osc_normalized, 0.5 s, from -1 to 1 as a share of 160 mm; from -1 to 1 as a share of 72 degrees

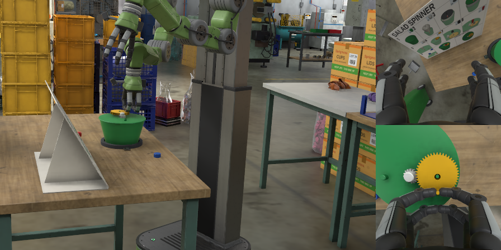R 374 -20 115, 3 -3 -100, -39 -92 1, 2, tips 19 -9 130, 18 8 130, -18 6 129, -18 -6 129. L 630 247 371, 34 3 -94, -72 -63 -28, 126, tips 18 74 147, 18 -74 147, -18 -74 147, -18 74 147. Base. Camera 1625 1658 572, -66 -71 -23, -74 67 5

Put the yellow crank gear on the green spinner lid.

[0.001, 0.000, -0.033, 0.000, 0.000, 0.000, 1.00, 0.000, 0.000, 0.000, 0.000, 0.000, 0.000, 0.000, 0.000, 0.000, 0.000, 0.000, 0.000, 0.000, 0.000, 0.000, 0.000, 0.000, 0.000, -1.00, 0.000, 0.000, 0.000, 0.000, 0.000, 0.000, 0.000, 0.000, 0.000, 0.000, 0.000, 0.000, 0.000, 0.000, 0.000]
